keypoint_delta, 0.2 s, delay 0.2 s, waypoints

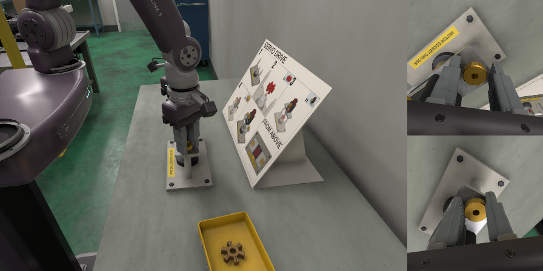R -52 369 518, -1 100 -1, -68 -1 -74, 29. L -75 368 669, 0 100 0, 67 0 74, 38. Base. Camera 489, -2 55 83, 100 4 0

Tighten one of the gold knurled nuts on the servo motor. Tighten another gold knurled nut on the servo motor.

R495501497487499463512500540 L505501503481499455519499545 B501500500
